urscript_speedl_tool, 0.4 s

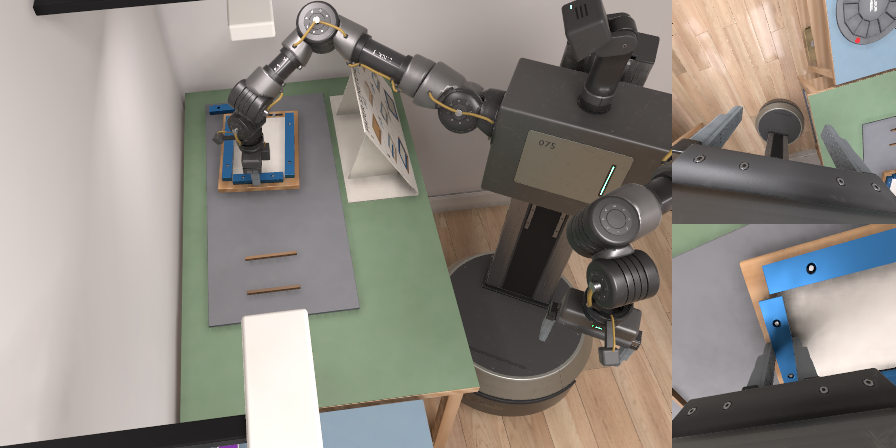R -242 1341 1162, 0 100 0, -5 0 100, 25. L 386 1005 491, 0 100 0, -92 0 39, 110. Base. Camera 2166, -2 80 60, 100 2 0

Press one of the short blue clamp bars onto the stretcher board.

speedl(in_tool([-0.002, -0.003, 0.000, 0.00, 0.01, 0.00]), a=5) # right
rq_move(153) # right
speedl(in_tool([0.000, 0.000, 0.000, 0.00, 0.00, 0.00]), a=5) # left
rq_move(0) # left
set_base([0.000, 0.000, 0.000])
